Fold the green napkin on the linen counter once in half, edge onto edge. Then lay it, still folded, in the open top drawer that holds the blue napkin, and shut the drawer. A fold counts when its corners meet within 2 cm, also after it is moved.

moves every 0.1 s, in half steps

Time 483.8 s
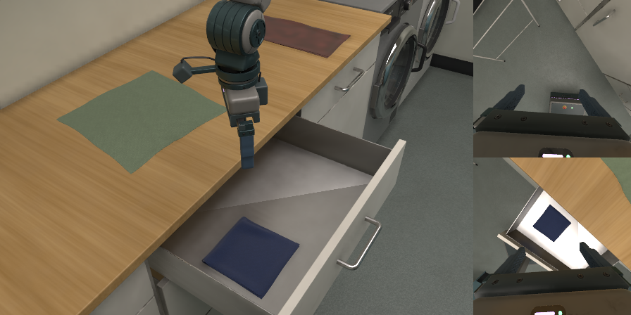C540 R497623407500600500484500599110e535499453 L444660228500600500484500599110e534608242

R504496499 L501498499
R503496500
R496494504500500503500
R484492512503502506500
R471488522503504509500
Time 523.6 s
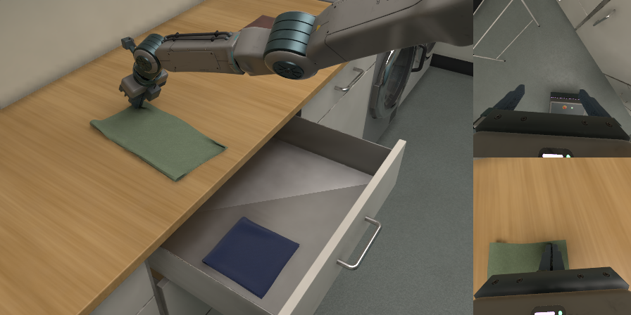C540 R427661500460584536567500574002e524589434 L444660228500600500484500599110e534608242

hold
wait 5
R504492496497502503500
R503488494491500508500
R504482493485500514500
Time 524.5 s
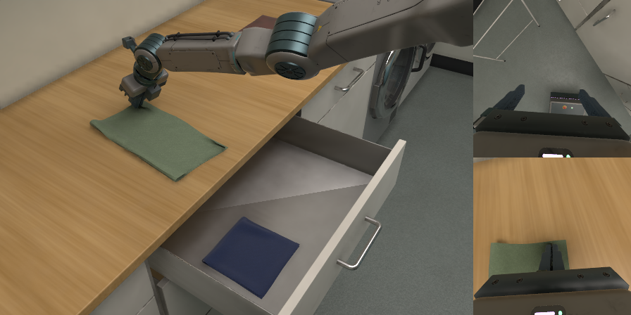C540 R427660499459584535568502573002e525590435 L444660228500600500484500599110e534608242

R504478493482500516500
R504476493480500516500
R503476492478500518500
R503476492480500519500
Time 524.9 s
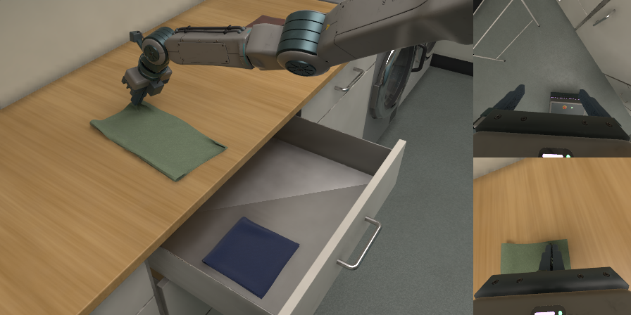C540 R428657499451583526567516572002e530590439 L445660228500600500484500599110e534608242

R503476492478500521500
R503478492478500521500
R503476494480498519500
R504478493480498519500
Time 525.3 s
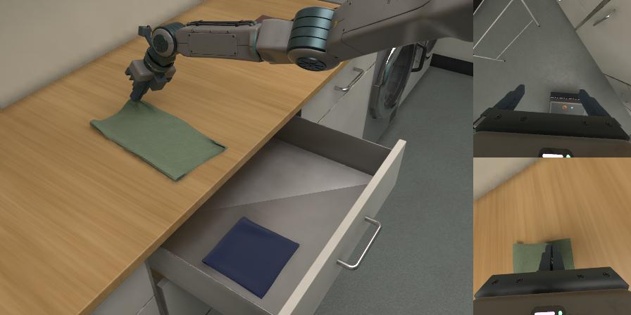C540 R428654498442580516564533569002e535590443 L444660228500600500484500599110e534608242

R503476492480500519500
R503476492480500519500
R503476492480500519500
R503478492480500519500
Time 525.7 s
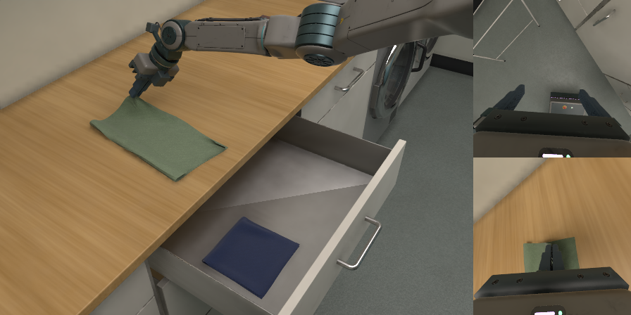C540 R427651497434575506560547565002e539590446 L444660228500600500484500599110e534608242

R504478493480500519500
R504478493481502518500
R504480493482502516500
R503480492482502516500
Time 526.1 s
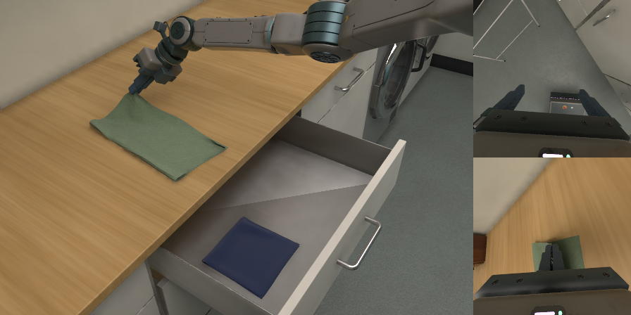C540 R428649496427569500555559559002e542590448 L444660228500600500484500599110e534608242

R503478492484502518500
R505478490484502518500
R505478490484502518500
R503478492481500518500
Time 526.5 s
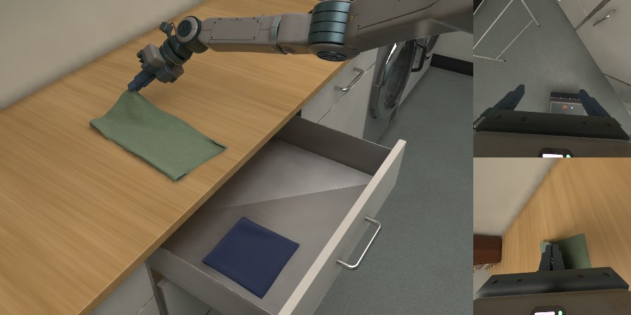C540 R428646495420560494549571551002e545590449 L444660228500600500484500599110e534608242

R504480493481500518500
R504480493482502516500
R503480492484502518500
R505478490484502518500
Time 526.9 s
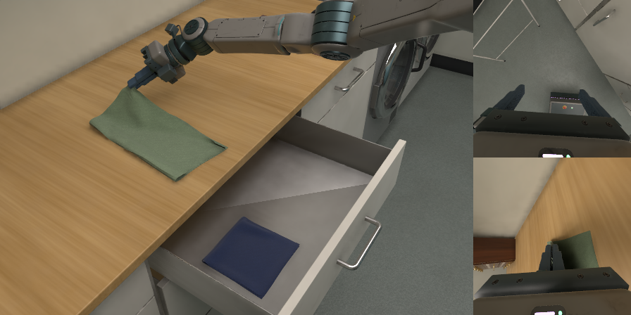C540 R428643494415551489542580543002e546590450 L444660228500600500484500599110e534608242

R506478492484502518500
R506478492482502516500
R503478492482502516500
R503480492484502518500
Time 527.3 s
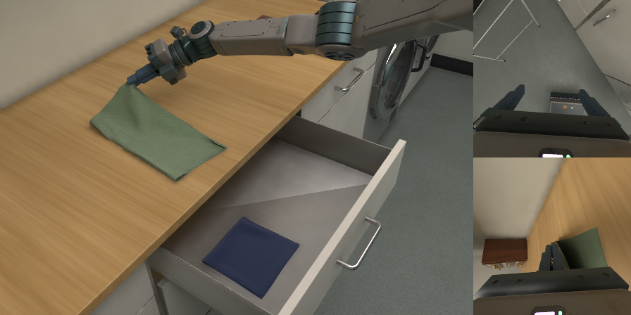C540 R428640493411542485535587535002e548590450 L445660228500600500484500599110e534608242

R503482492485502517500
R504486493488502514500
R504488496
hold
